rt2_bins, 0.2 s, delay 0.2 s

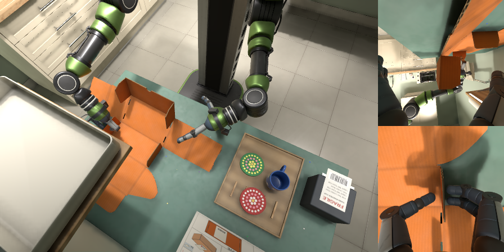R 668 -151 40, 14 5 -99, -1 -100 -5, 19, tips 0 -18 128, 12 18 130, -12 17 130. L 506 146 112, 12 -82 -56, 98 2 18, 126, tips 0 102 128, 12 -102 128, -12 -102 129. Base. Camera 765 316 753, -33 -23 -91, -48 88 -5

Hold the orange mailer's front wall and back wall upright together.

0 128 128 128 128 128 128 210 128 128 128 128 128 128 128 128 128 128 128 128 128 128 128 0 128 128 128 128 128 128 128 128 128 128 128 128
